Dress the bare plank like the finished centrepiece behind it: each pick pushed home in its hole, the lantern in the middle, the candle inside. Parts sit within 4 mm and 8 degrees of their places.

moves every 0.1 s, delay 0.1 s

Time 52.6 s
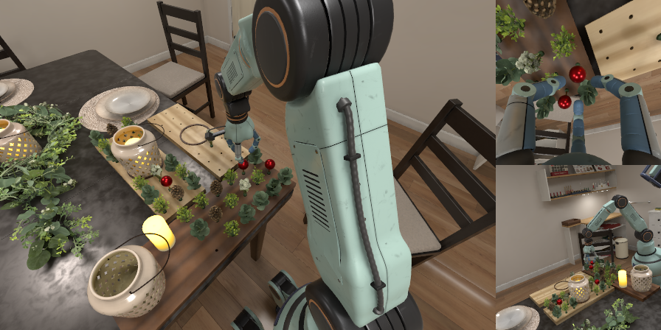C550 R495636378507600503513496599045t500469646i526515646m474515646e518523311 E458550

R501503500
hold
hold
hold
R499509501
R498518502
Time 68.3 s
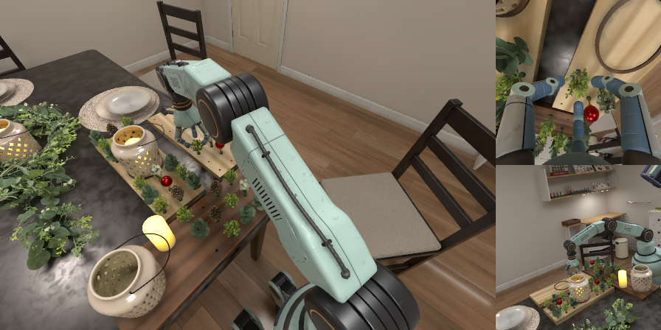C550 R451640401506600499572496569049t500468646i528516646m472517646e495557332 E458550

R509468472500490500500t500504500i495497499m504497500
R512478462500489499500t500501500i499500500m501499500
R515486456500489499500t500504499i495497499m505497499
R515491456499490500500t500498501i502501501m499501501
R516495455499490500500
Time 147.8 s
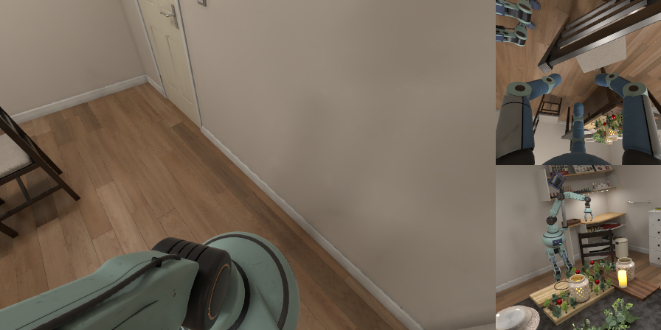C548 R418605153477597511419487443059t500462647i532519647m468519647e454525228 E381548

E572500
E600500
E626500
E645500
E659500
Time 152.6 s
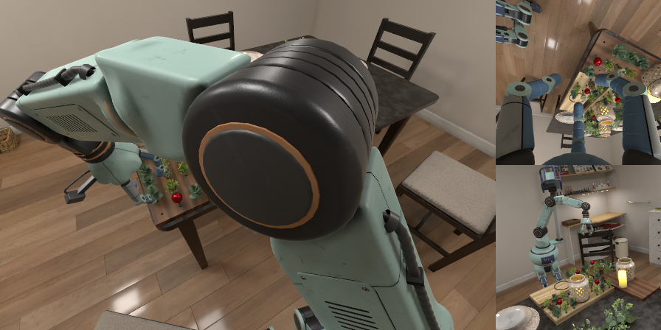C548 R441605328515597520459487591059t500462647i532519647m468519647e508525279 E482548

B532481498
B528484498
B523487499
B517490499
B511494499
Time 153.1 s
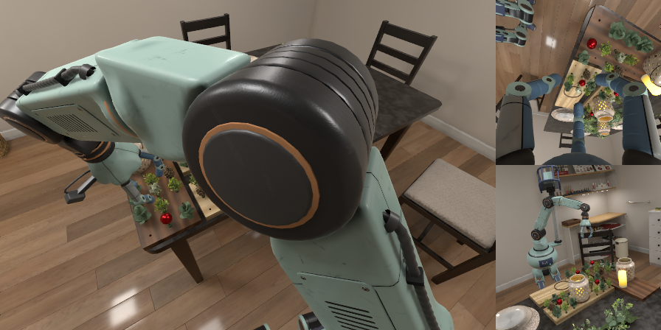C548 R441605328515597520459487591059t500462647i532519647m468519647e508525279 E482548

B506497500
B506499503
B515499512
B530499523
B545498533
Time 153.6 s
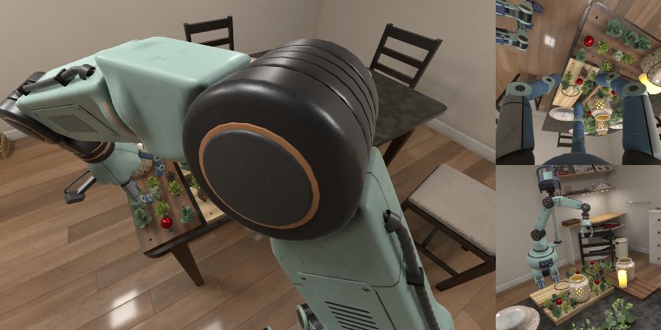C548 R441605329515597521459487590059t500462647i532519647m468519647e508525281 E482548

B554498540
B555498542
B552498539
B543499533
B529499523
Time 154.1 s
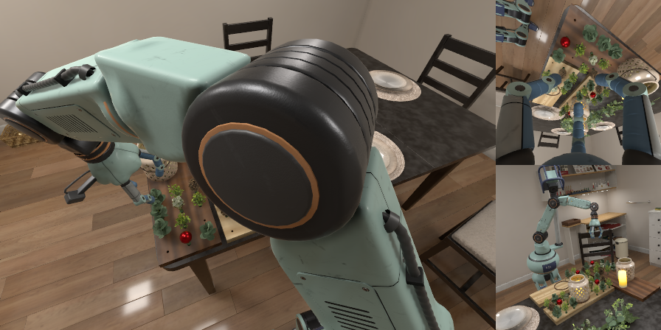C548 R441605328515597520459487590059t500462647i532519647m468519647e508525279 E482548

B513499511
hold
hold
hold
hold
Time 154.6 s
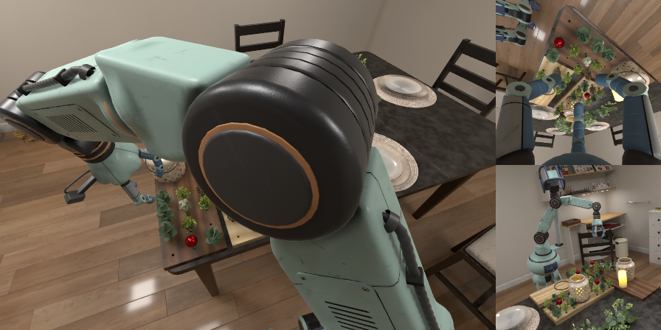C548 R441605329515597521459487590059t500462647i532519647m468519647e508525280 E482548

hold
hold
R497495501
R493494504
R491511505
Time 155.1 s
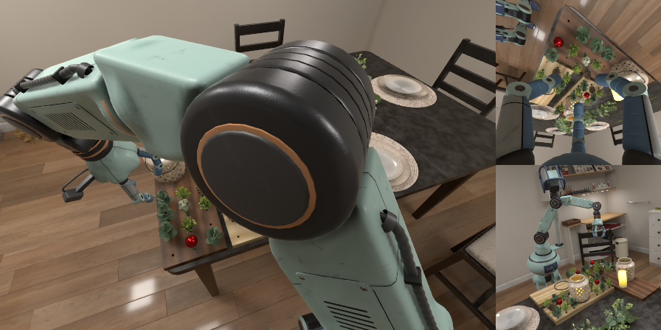C548 R440604329515597520459487590059t500462647i532519647m468519647e507526280 E482548

R492530504500499500500
R495540503
R498542502
R499541501
R499541500500499500500
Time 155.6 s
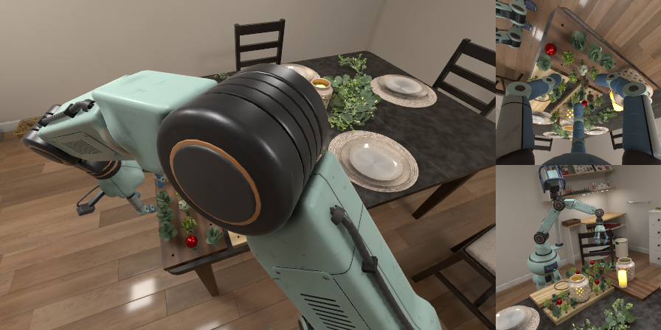C548 R437624331515597521459487590059t500462647i532519647m468519647e501531283 E482548

R500542499
R500541499
R500539500
R500535500
R500528500
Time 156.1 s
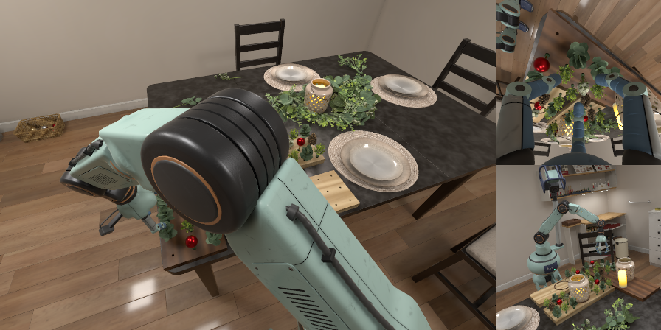C548 R437645331515597521458487590059t500462647i532519647m468519647e494539287 E482548

R501520500
R501512500
R500506500
R500502500
hold
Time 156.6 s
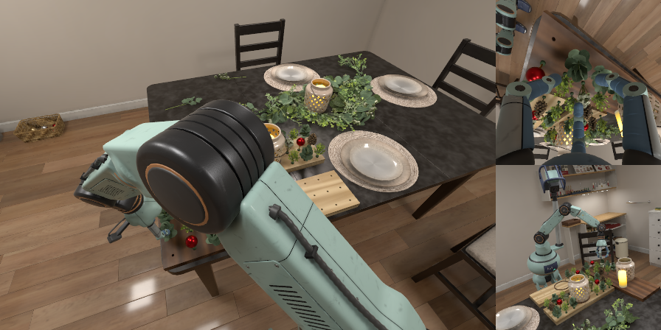C548 R437652331515597521458487590059t500462647i532519647m468519647e492542288 E482548

R500500500
hold
R499502499
R497512497
R495523495
R496530496
R498529498
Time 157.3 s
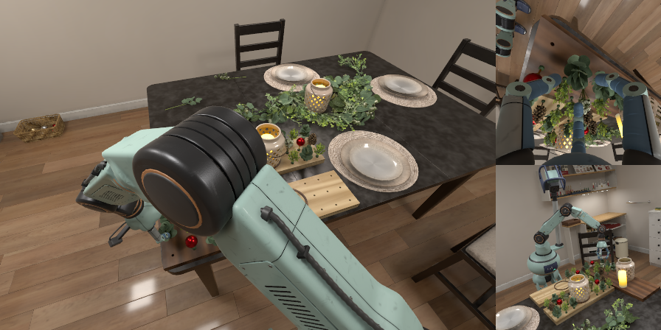C548 R436658329515597521458487590059t500462647i532519647m468519647e489546289 E482548

R500523500
R501516500
R500508500
hold
hold
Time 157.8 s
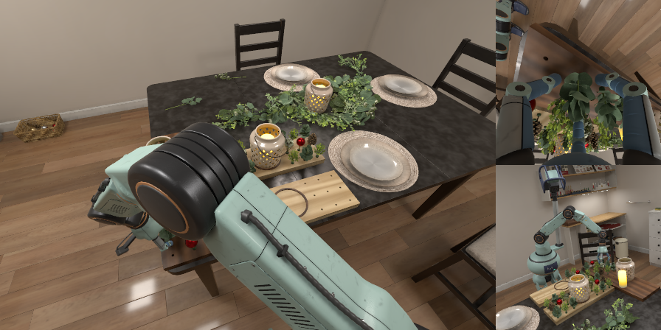C548 R436668329515597521458487590059t500462647i532519647m468519647e486550290 E482548

Rt500505500i496497500m504497500
hold
Rt500505500i496497500m504497500
Rt500505500i495498500m505497500
Rt500501500i499500500m501500500
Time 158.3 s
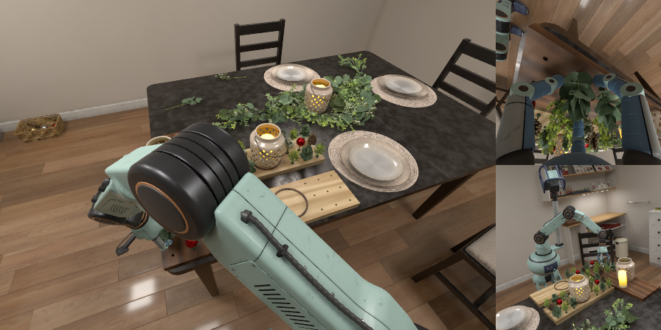C548 R436668329515597521458487590051t500467647i529517647m471516647e486550290 E482548

Rt500505499i493496498m507496498
Rt500510497i487492495m513492495
Rt500514495i482489493m518490493
Rm516491493
R500498500
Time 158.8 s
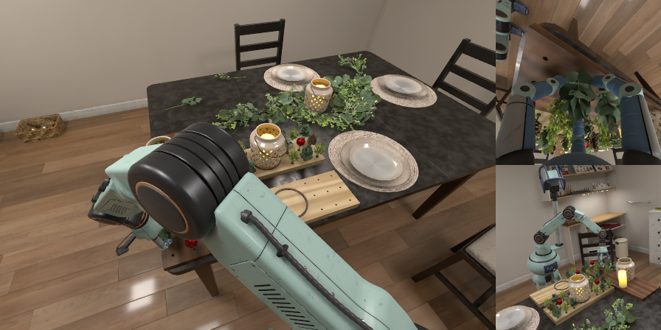C548 R436668329515597521458487590046t500469646i528516646m474515646e486550290 E482548

R500496500t500512496m515491494
R500493500
R500491500i483490493m514491495
R500488500
R500484500
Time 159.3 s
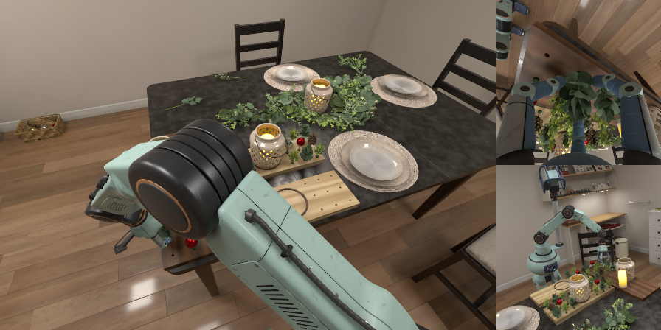C548 R436663329515597521458487590046t500469646i528516646m474515646e488548289 E482548

R501477500500501500500
R503470501500502500500
R509461505500502500500
R518458509500503500500
R530463513500504500500
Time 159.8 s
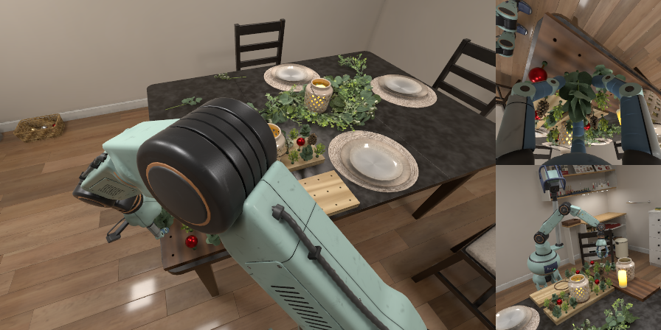C548 R440646331515597520461487591046t500469646i527516646m474515646e496538287 E482548

R539473517499503500500
R543482520499503499500
R546489521500503499500
R547495521500503499500
R547498521500504500500
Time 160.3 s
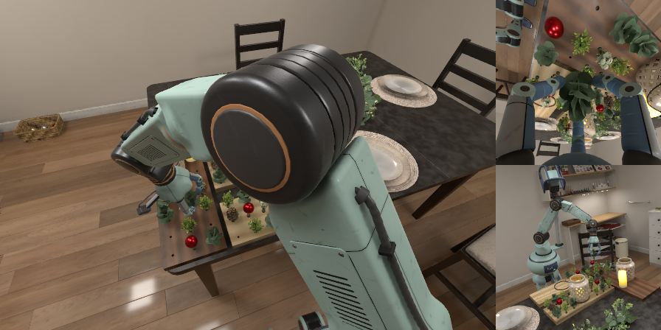C548 R464637342516597519467488593046t500469646i527516646m474515646e512527289 E482548

R547499522500504500500
R548500522500503499500i484489494m515493495
R548500521500503499500
R547500521500503499500
R547500521500503499500
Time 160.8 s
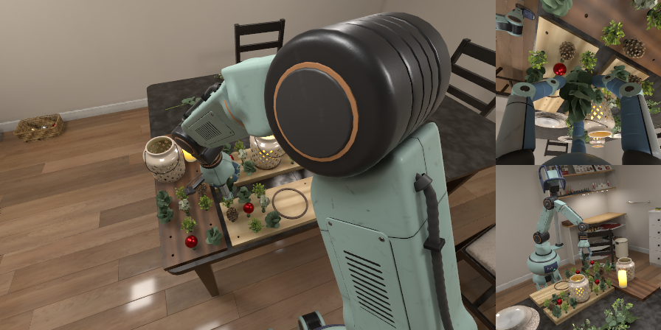C548 R489637354518597517473488595046t500469646i528516646m474516646e523523291 E482548

R548500522501503500500
R548499522501503500500
R548500521500503499500
R547500521500504499500
R547500522500504500500
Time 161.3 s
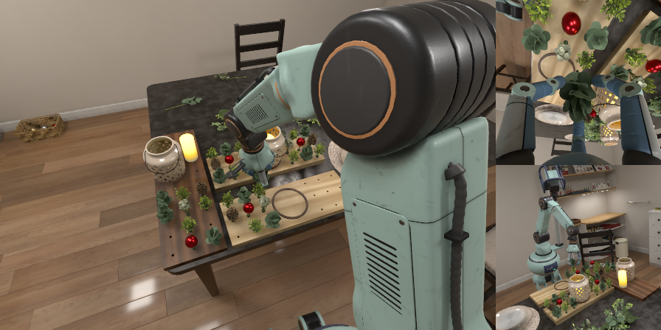C548 R515636367519597517478488597046t500469646i528516646m474516646e533522295 E482548

R548500522500503500500i483489493m513491495
R548502521500503499500
R546505521500503499500
R546509521501503500500
R544516520501503500500
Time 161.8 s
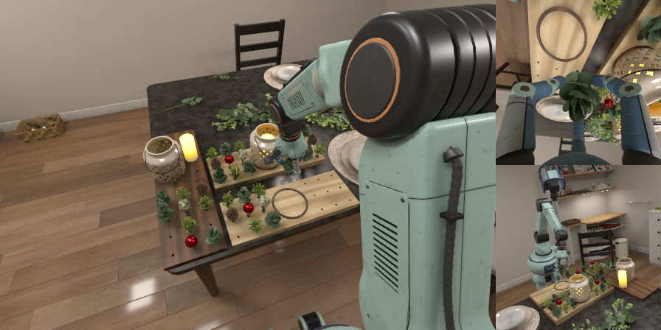C548 R541639379519597515484488598046t500469646i528516646m474515646e541525302 E482548

R540523518500503499500
R529529513500503499500
R519531508501503499500
R510526505501503500500
R503518502500503500500
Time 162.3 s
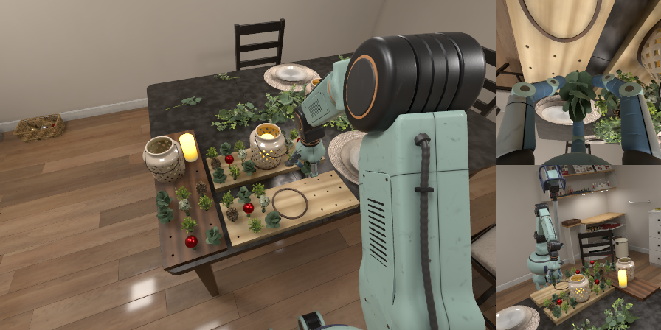C548 R556653386520597514490487599046t500469646i528515646m474515646e545534313 E482548

R500511500
R500506500
R500503500
hold
hold
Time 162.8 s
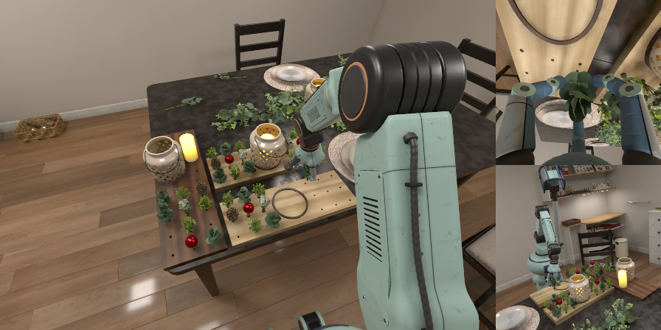C548 R556656386521597514491488599046t500469646i528515646m474515646e545536315 E482548

R499508500503500502500
R498516500504500504500
R500514501503500503500
R501509501
R501506501
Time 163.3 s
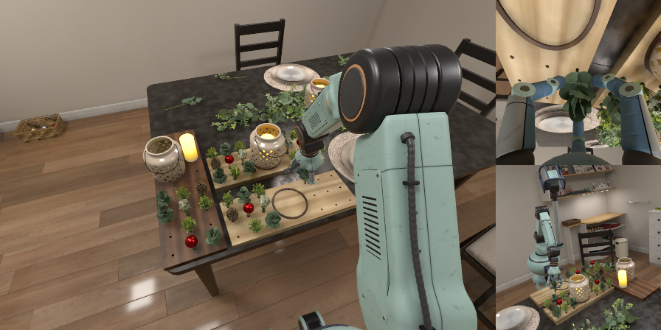C548 R555662387517597518492483598046t500469646i528515646m474515646e546538316 E482548

R501505501500500501500
R501504501
R501505500
R500507500
R499508500
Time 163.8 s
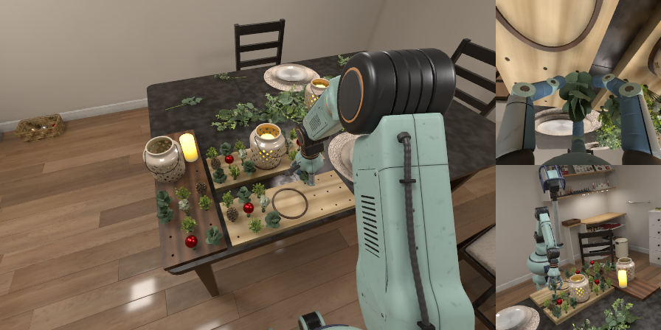C548 R556665387516597518492483598045t500469646i527516646m474514646e546539318 E482548

R499509500
R500510500
R500509500m513494496
R500507500
hold
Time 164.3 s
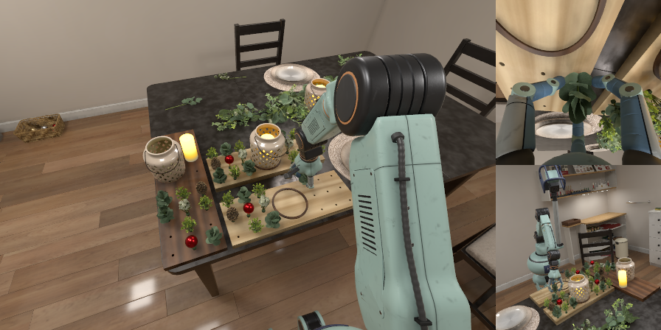C548 R556668387516597518492483598043t500470646i526516646m475514646e546541320 E482548

Ri486488493
R499500499
hold
Rt500508497i491491496m508496497
Rt500503499i497497499m503499499
Rt500499500i501501500m499501500
Rt500498500i502501500m498501500
Rt500498500
hold
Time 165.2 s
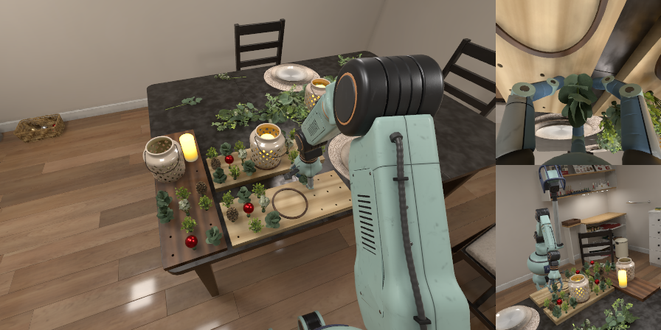C548 R556669387516597518492483598046t500468646i526517646m473515646e546542320 E482548

Rt500497500i503501500m498501500
Rt500498500
Ri502501500m498501500
Rt500499500i501500500m498502500
Rt500499500i502500500m498502500
R500498500t500498501i502500501
R500494500i502500501m498501501
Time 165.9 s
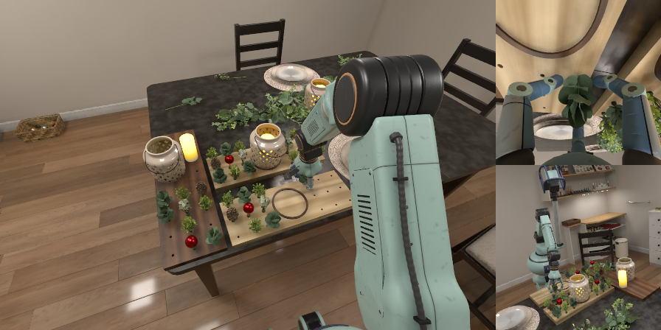C548 R556668387516597518492483598054t500465646i530518646m470517646e546541320 E482548

R500486500i502500501
R500477500
R497466500499501500500
R492458499499502501500t500504500i496498500m504498500
R479457497499502502500t500505499i495497499m506497499
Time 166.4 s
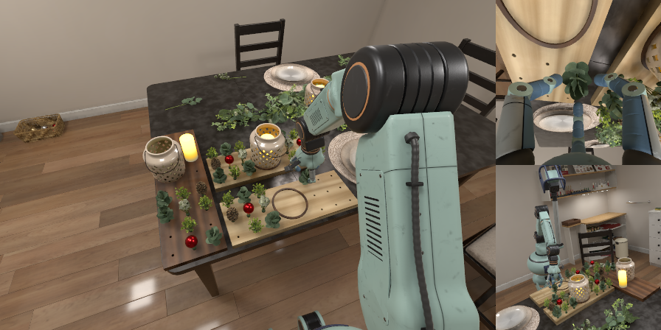C548 R554654387516597517493484598056t500464647i531518647m469518647e546534312 E482548

R467463495498502501500t500504500i497498500m504498500
R457473495498502501500t500505498i494497498m506497498
R450482495498502502500t500500501i500500501m499500500
R448490493498502502500t500499500m499501500
R447495493498502502500i502501501m498501501
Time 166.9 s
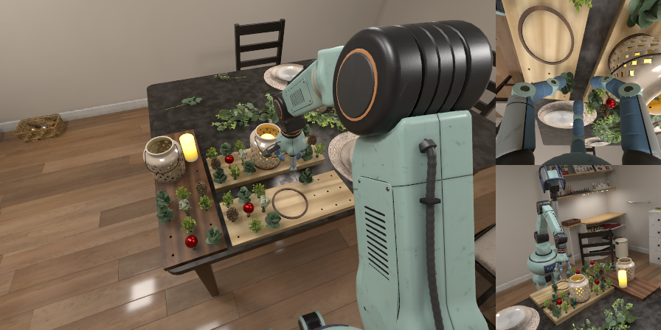C548 R530640383514598514498487599046t500469647i527515647m473515646e538529305 E482548

R447498493498502502500
R447500493499502502500
R447500492499502502500
R446500492498502502500
R446500493498502502500
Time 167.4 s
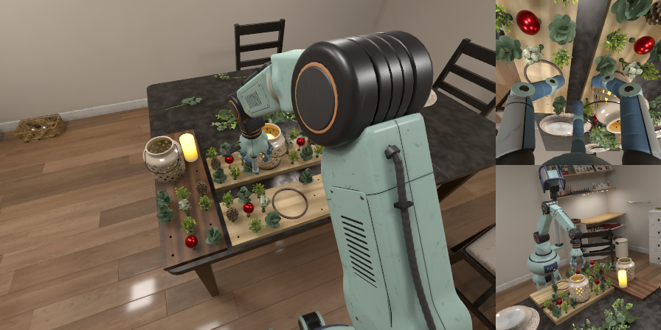C548 R501639378512599510502490599048t500468646i527516647m472516647e526532305 E482548

R447500493499502502500
R447501493499502502500
R447503492498502502500
R448507493498502502500
R450511494499502502500
